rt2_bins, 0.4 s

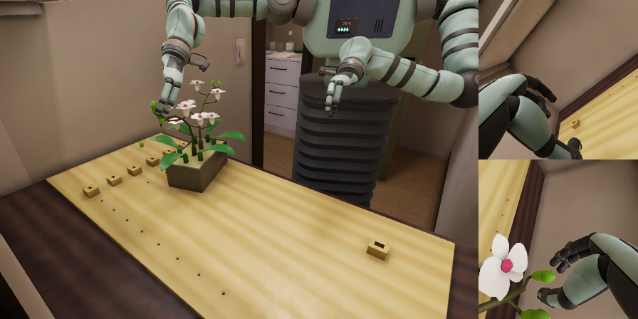R 485 -473 290, 28 -46 -85, 90 44 6, 32, tips 13 18 104, 20 62 106, 5 62 105. L 384 -100 257, 44 -20 -88, -84 24 -48, 39, tips 13 -4 96, 13 -75 97, 5 -36 62. Base. Camera 1007 -193 474, -85 -17 -49, -19 98 -3

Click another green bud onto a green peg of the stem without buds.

0 118 98 147 136 136 147 155 128 128 128 128 128 128 128 128 128 128 128 128 128 128 128 132 128 128 128 128 128 128 128 128 128 128 128 128
